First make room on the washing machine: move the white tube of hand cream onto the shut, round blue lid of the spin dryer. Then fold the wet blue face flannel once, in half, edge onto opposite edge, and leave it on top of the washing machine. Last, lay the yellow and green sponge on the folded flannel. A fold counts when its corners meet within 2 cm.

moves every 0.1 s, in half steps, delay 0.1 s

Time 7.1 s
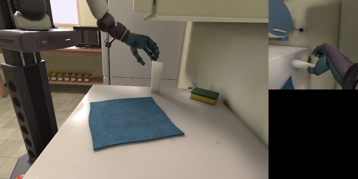C524 R520541426548571448577493563050t515515624i521579626m504579625r488580622l473581609e442426409

R520516470t500505500i500494500m500495500r500495500l500495500
R528522462t500505500i500494500m500495500r500495500l500495500
R533526456t500504500i500494500m500495500r500495500l500495500e513538462
R534526454t500504500i500493500m500495500r500495500l500495500
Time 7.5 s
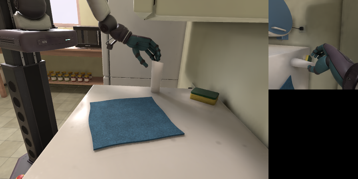C524 R523544422548571448577493563035t515521625i521571626m504572626r488572622l473574609e444430405

R526522461t500505500i500493500m500495500r500495500l500495500
R519516471t500505500i500493500m500495500r500495500l500495500
Rt500505500i500493500m500495500r500494500l500495500
Rt500505500i500493500m500494500r500494500l500495500
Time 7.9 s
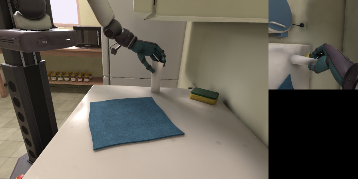C524 R528548416548571448577493563022t515527625i521563626m504565626r488566622l472567609e445434401

Rt500505500i500493500m500494500r500494500l500495500
Rt500505500i500493500m500494500r500494500l500495500
Rt500501500i500498499m500494500r500494500l500495500
Rm500494499r500494500l500495500
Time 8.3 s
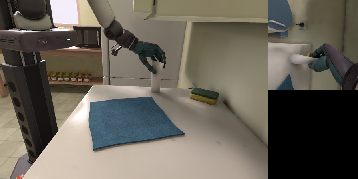C524 R528548416548571448577493563013t515529625i521557627m504558626r488558622l472561609e445435401

Rm500494500r500494500l500495500
Rt501508498i500495499m500499499r500493500l500492500
Rt501512497i500492498
Rt501517495i499491497m500499498r500497499
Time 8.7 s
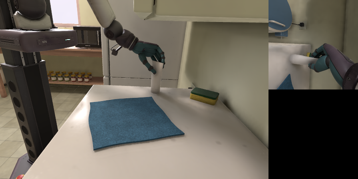C524 R528548416548571448577493563012t515529625i521556626m504555626r487552623l472553609e445434401

Ri499491497m500498499r501497498
Rt501515496
R498492504r501496498
R499476508r500497498
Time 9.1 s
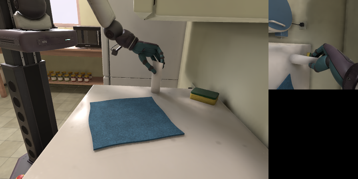C524 R528548416548571448577493563010t515530625i521556626m504555625r487552622l472551609e445434401

R498464534
R494456572
R490462611
R487476637e532474589
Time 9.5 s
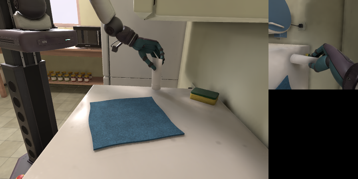C524 R528543422548571449577493563010t515530625i521556626m504555625r487551622l472551609e445429409

R489494646e546494588
R493512648
R504532644
R516552636
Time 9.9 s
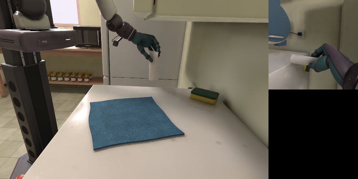C524 R527542445548571448577493563010t515530625i521556626m504555625r487551622l472551609e453429423

R527572626e587580574
R534588614
R540596608t499515496
R543600605
